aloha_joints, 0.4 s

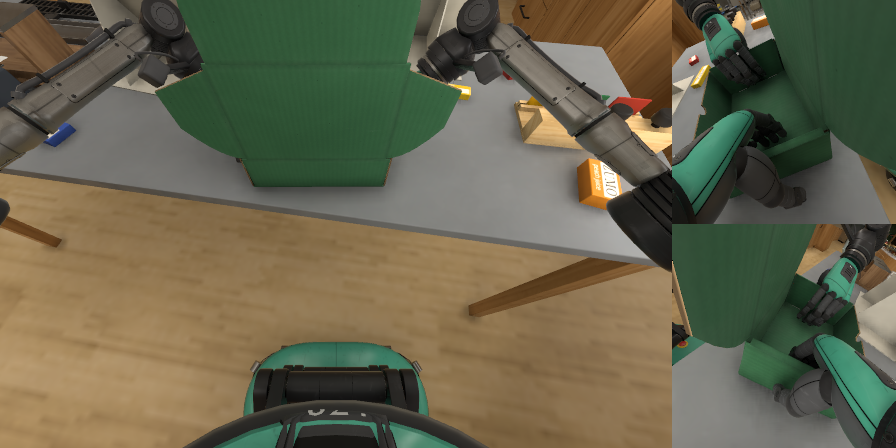R joints 76 33 -56 77 103 -86 -50, 535 -88 30, -26 5 -96, -1 100 6, 9, tips 16 38 122, 20 62 125, 4 63 124, -12 69 121, -28 62 109. L joints 79 42 -64 79 107 -84 -50, 532 141 22, -27 1 -96, -6 100 3, 73, tips 15 -3 124, 21 -91 125, 4 -91 125, -13 -91 121, -28 -92 108. Torso joints 140. Base. Head 0 47. Camera 186 0 395, 47 0 -88, 0 -100 0
[1.387, 0.730, -1.111, 1.383, 1.864, -1.470, -0.864, 0.76, 0.015, -0.003, 0.124, 0.021, -0.091, 0.125, 0.004, -0.091, 0.125, -0.013, -0.091, 0.121, -0.028, -0.092, 0.108, 1.320, 0.583, -0.982, 1.338, 1.798, -1.506, -0.878, 0.10, 0.016, 0.038, 0.122, 0.020, 0.062, 0.125, 0.004, 0.063, 0.124, -0.012, 0.069, 0.121, -0.028, 0.062, 0.109, 0.140, 0.000, 0.000, 0.000, 0.001, 0.819]

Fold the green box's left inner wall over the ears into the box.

[1.390, 0.702, -1.142, 1.345, 1.839, -1.492, -0.852, 0.76, 0.015, -0.002, 0.124, 0.021, -0.091, 0.125, 0.004, -0.091, 0.125, -0.018, -0.096, 0.123, -0.028, -0.092, 0.108, 1.326, 0.578, -0.982, 1.325, 1.799, -1.512, -0.882, 0.00, 0.018, 0.059, 0.113, 0.020, 0.044, 0.119, 0.004, 0.057, 0.122, -0.012, 0.065, 0.120, -0.027, 0.060, 0.109, 0.139, 0.000, 0.000, 0.000, 0.003, 0.818]
